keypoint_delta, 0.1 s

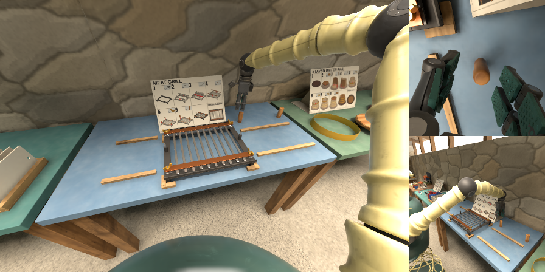R 215 393 746, -1 100 0, 21 0 98, 54. Base. Head 0 41. Camera 523, 0 65 76, 100 0 0

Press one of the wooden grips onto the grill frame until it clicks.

R519514508501501501501501501 B500500500 E499500
